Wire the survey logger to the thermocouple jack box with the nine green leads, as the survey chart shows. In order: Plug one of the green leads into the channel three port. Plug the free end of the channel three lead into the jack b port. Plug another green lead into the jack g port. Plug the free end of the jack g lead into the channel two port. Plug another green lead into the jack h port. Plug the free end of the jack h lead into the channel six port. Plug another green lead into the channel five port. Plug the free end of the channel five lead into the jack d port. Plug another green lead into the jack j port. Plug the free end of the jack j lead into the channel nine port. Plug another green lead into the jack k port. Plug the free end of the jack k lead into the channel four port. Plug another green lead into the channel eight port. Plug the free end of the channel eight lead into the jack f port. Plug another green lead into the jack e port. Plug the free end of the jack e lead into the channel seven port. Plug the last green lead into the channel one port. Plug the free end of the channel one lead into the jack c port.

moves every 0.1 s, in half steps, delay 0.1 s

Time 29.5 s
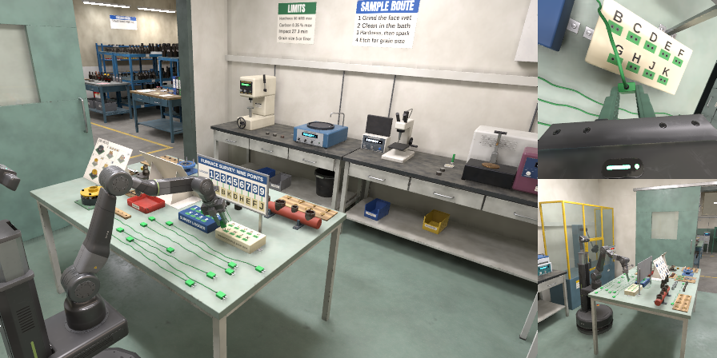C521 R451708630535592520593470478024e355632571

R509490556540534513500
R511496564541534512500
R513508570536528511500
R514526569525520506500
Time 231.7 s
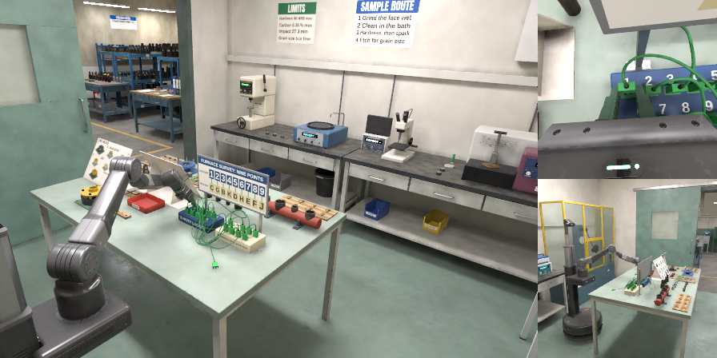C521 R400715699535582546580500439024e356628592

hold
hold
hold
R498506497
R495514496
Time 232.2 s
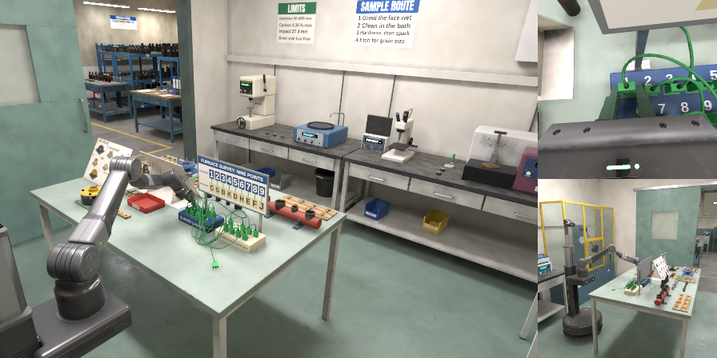C521 R400715699535582546580500439024e357627592

R495518496
R498518497
R499518498
R502524499
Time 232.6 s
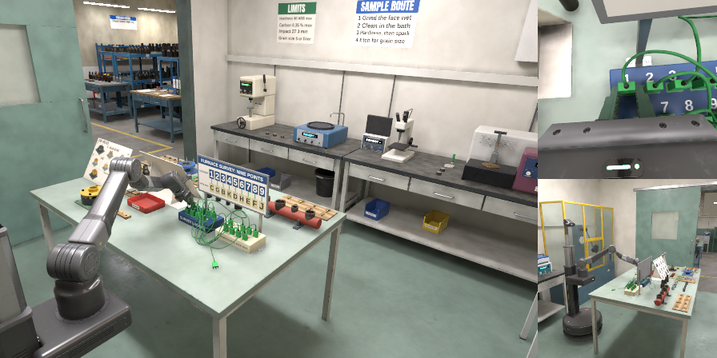C521 R399718699535582546580500439024e356629593

R502528499
R502530499
R502530499
R502520499
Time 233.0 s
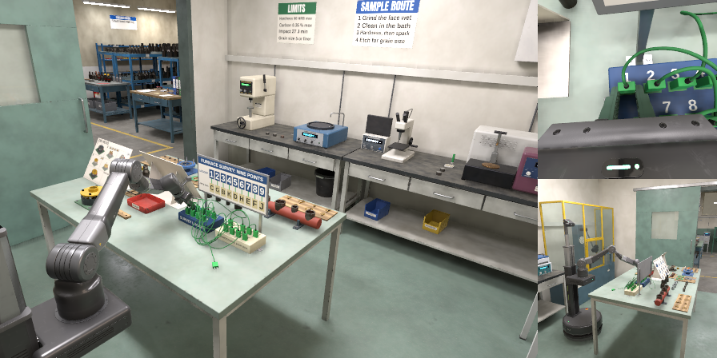C521 R399721699535581546580500439024e356630594

R502510499
R502502499
R502500499
hold
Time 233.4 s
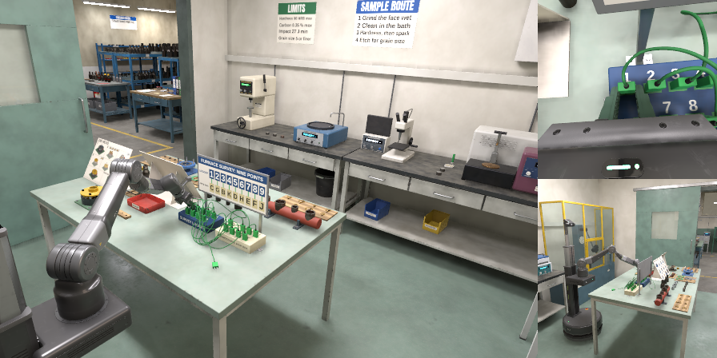C521 R399721699535582546580500439024e356630594

hold
hold
R501498497
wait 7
R501498497500500500510
hold
hold
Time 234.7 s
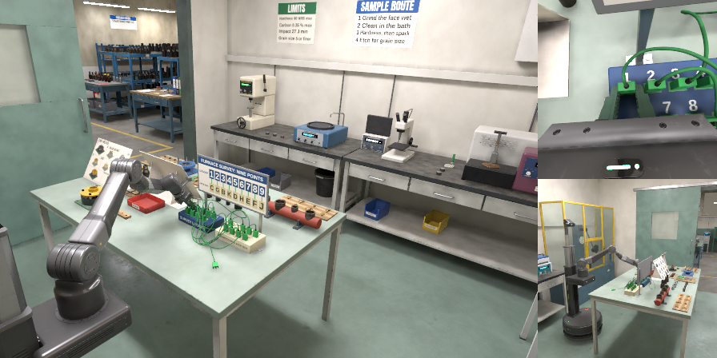C521 R399721699535582546579500439024e356630594

hold
R497490495
R488468479
R480442461498498501500
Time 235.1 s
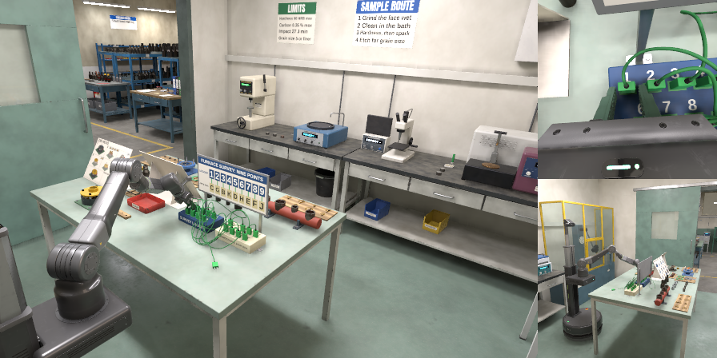C521 R399720698535582545579500439034e356629593

R480424433494496501500
R492426410487494501500
R512446393472488504500
R532472389458482508500
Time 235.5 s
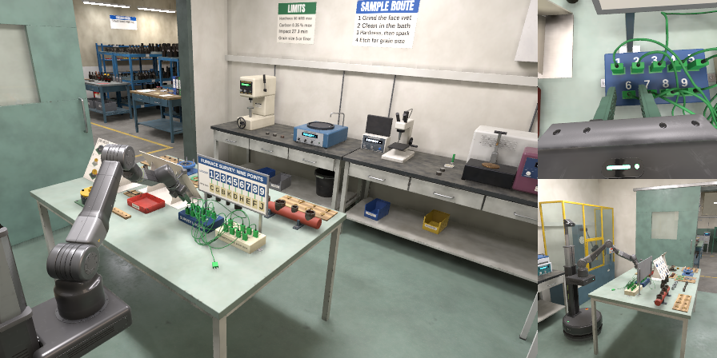C521 R396705683533585541582496443034e354612584

R543494394449478509500
R548508403448476510500
R551516408448476510500
R552518407448476510500
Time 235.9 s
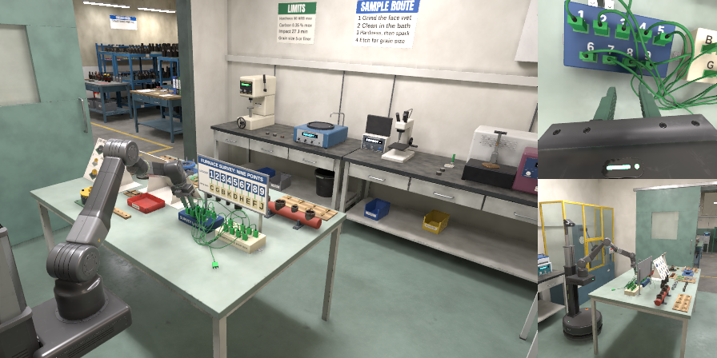C521 R405704662522597514591485461034e360605577

R551518408447476508500
R553518409447476508500
R553520409447476508500
R553518409449476509500
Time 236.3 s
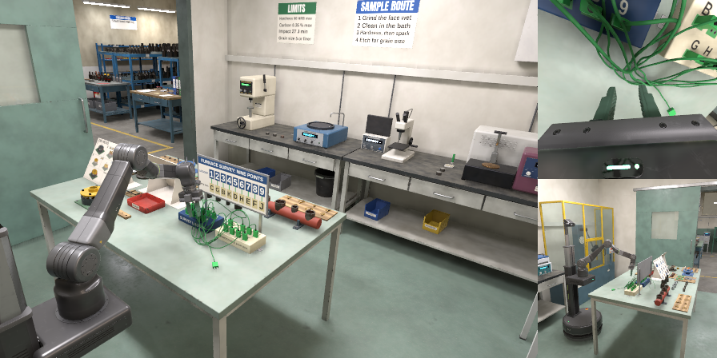C521 R416708642517596480597480485034e368610579

R552518407448476507500
R553518409448476507500
R552520410447476508500
R552520407447476508500
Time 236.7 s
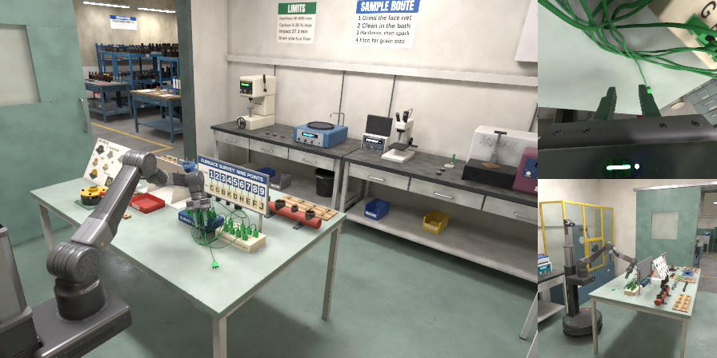C521 R427712623518584449598484509034e375617583

R555522403448476507500
R556524401453478507500
R554530402464484505500
R548536412477490504500
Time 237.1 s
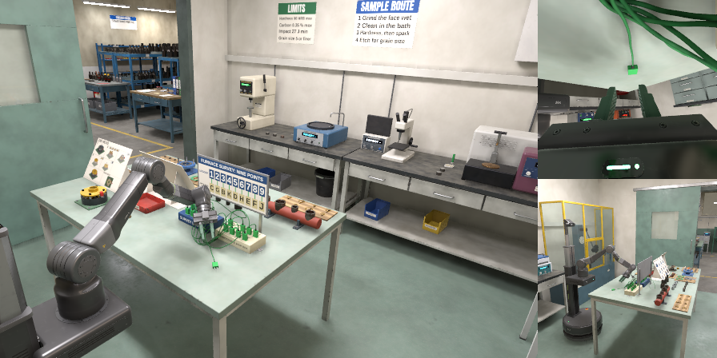C521 R439717603524563426596497529034e382625585

R534540436489494502500
R519540461
R508526482499500498500
hold
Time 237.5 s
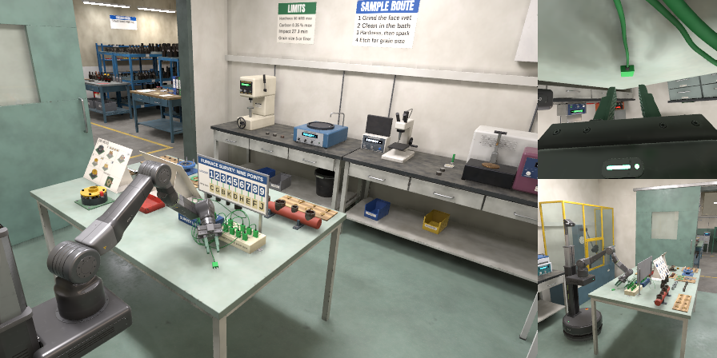C521 R445726591526557422595500532034e389629584

R499498498
hold
R501502495500502500500
R508520477500510500500
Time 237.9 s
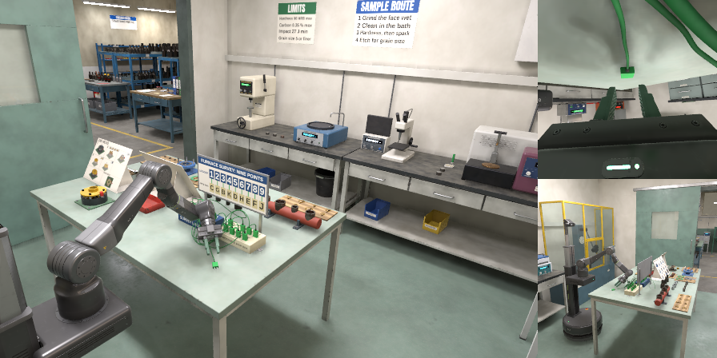C521 R445726591526557422595500532034e389629584

R513536462500514500500
R514540460500510500500
R508532470
R503516485502502499500
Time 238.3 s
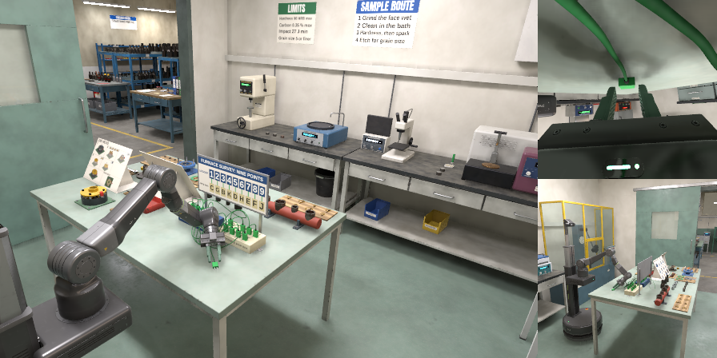C521 R448733584521557420597500525034e394633583

hold
R499498498
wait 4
R497500499
hold
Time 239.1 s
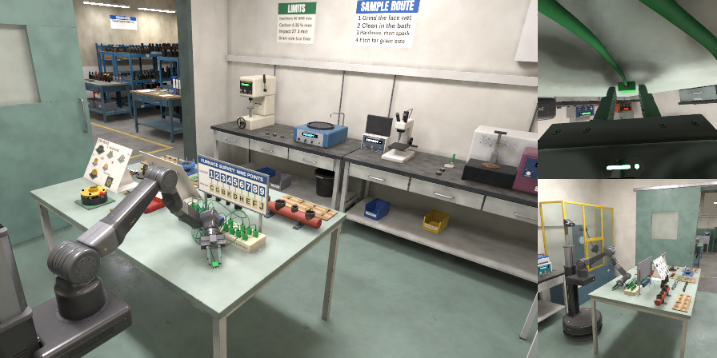C521 R448734583520557421597500525034e395634583

hold
hold
R499498498500500500466
hold
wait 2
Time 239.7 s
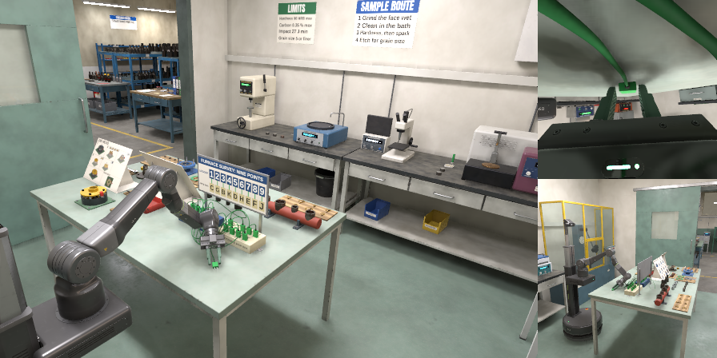C521 R448734583520557421597500525033e394634583

hold
hold
R500492500
R499466510
R499438526504502500500
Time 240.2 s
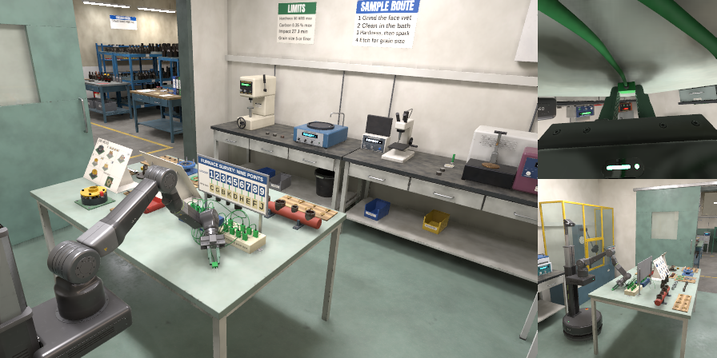C521 R448734583520557420597500525024e394633583

R505418548515506498500
R511414563528512496500
R515424570539518491500
R519438568545520490500
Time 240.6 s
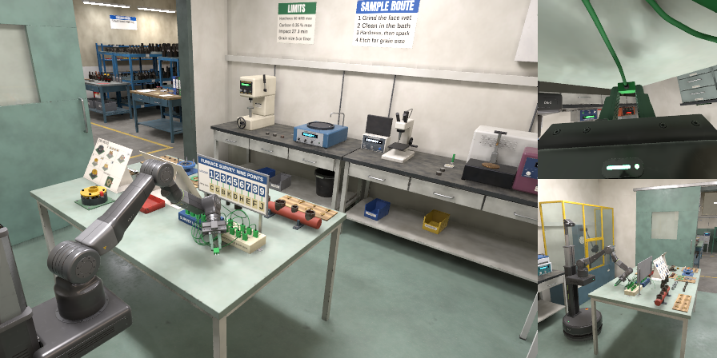C521 R449719593518565426598496520024e392625580

R520448567548522491500
R520450567550522490500
R519452568550522490500
R519454568550522490500
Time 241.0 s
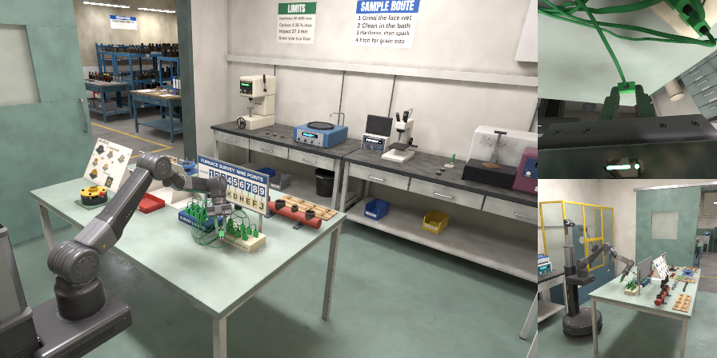C521 R453707608514585450599485501024e391616575

R521456569550522490500
R521456569550520490500
R521454569550520490500
R521456571550522490500
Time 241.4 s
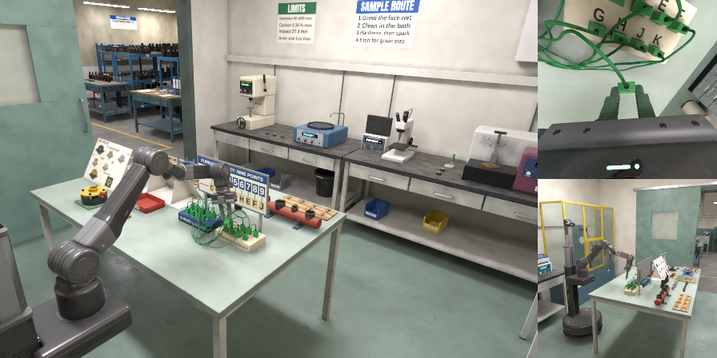C521 R458698623515597481596481479024e391609569

R522460573550522490500
R522468573550520490500
R522486573551520489500
R519512565550522490500
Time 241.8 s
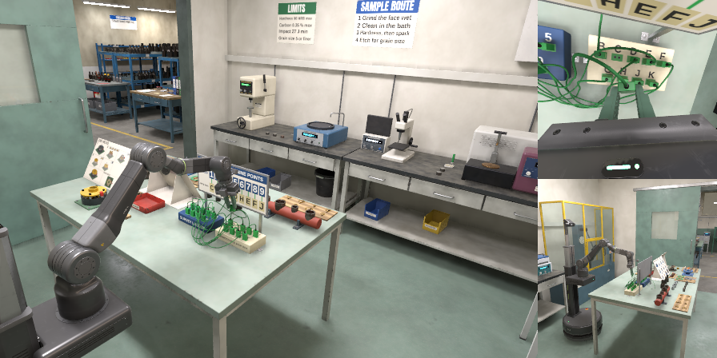C521 R462689639522597513589486457024e390605566

R512556541548520491500
R505588516542518492500
R500596500528512493500
R498588497514506496500
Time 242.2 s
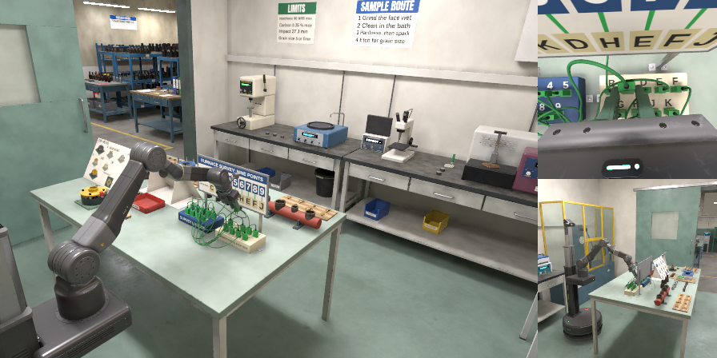C521 R465699649532586541581497441024e390605566

R498570497506502499500
R500550496
R498524497
R498508497
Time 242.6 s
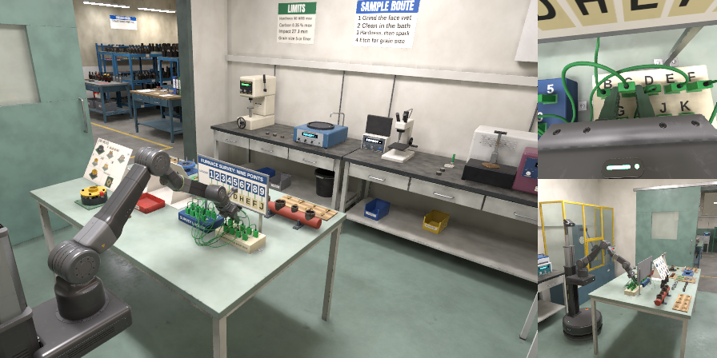C521 R465714649535582546579500439024e393611569

hold
hold
hold
hold
